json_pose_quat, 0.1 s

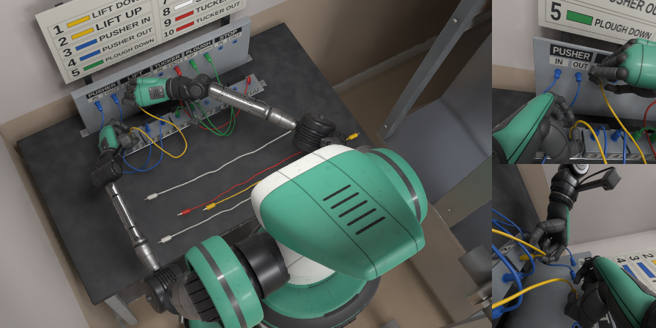R 655 126 151, 67 25 -69, -1 94 34, 7, tips 18 31 108, 18 63 108, 6 44 71, -10 41 64, -22 40 56. L 594 173 81, 21 -71 -67, -96 -26 -3, 7, tips 18 -31 106, 18 -63 107, 6 -43 72, -10 -41 64, -21 -39 58. Base. Camera -142 326 1492, 31 -26 -91, -51 -86 7
{"right": {"position": [0.655, 0.126, 0.151], "rotation": [0.357, 0.059, 0.918, 0.161], "gripper": 0.007, "thumb": [0.018, 0.031, 0.108], "index": [0.018, 0.063, 0.108], "middle": [0.006, 0.044, 0.071], "ring": [-0.010, 0.041, 0.064], "little": [-0.022, 0.040, 0.056]}, "left": {"position": [0.594, 0.173, 0.081], "rotation": [0.237, 0.721, -0.560, 0.332], "gripper": 0.007, "thumb": [0.018, -0.031, 0.106], "index": [0.018, -0.063, 0.107], "middle": [0.006, -0.043, 0.072], "ring": [-0.010, -0.041, 0.064], "little": [-0.021, -0.039, 0.058]}, "base": [0.000, 0.000, 0.000]}

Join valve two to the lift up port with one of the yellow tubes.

{"right": {"position": [0.627, 0.108, 0.159], "rotation": [0.358, 0.067, 0.918, 0.158], "gripper": 0.012, "thumb": [0.017, 0.029, 0.107], "index": [0.017, 0.065, 0.108], "middle": [0.006, 0.044, 0.074], "ring": [-0.010, 0.040, 0.066], "little": [-0.022, 0.040, 0.058]}, "left": {"position": [0.582, 0.178, 0.102], "rotation": [0.212, 0.721, -0.574, 0.326], "gripper": 0.011, "thumb": [0.017, -0.029, 0.106], "index": [0.017, -0.065, 0.107], "middle": [0.006, -0.043, 0.074], "ring": [-0.010, -0.041, 0.066], "little": [-0.021, -0.039, 0.060]}}
